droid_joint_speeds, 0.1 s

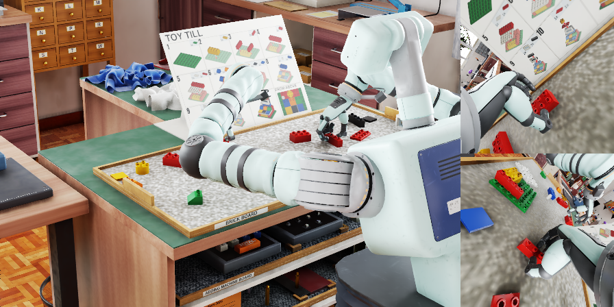R joints 72 65 -28 104 130 -96 0, 555 -177 15, 0 0 -100, 17 98 0, 13, tips 14 22 91, 14 57 92, 5 37 59. L joints 97 40 -49 85 83 -115 101, 695 83 33, 0 0 -100, -99 -14 0, 30, tips 13 -10 91, 13 -68 92, 5 -37 62. Torso joints 76. Camera -785 1135 723, 75 -55 -37, -59 -81 1

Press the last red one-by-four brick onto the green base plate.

[0.00, 0.00, 0.00, 0.00, 0.00, 0.00, 0.00, 0.85, 0.000, 0.000, 0.000, 0.000, 0.000, 0.000, 0.000, -0.008, 0.009, 0.00, 0.00, 0.00, 0.00, 0.00, 0.00, 0.00, 0.63, 0.000, 0.000, 0.000, 0.000, 0.000, 0.000, 0.000, 0.000, 0.000, 0.000]
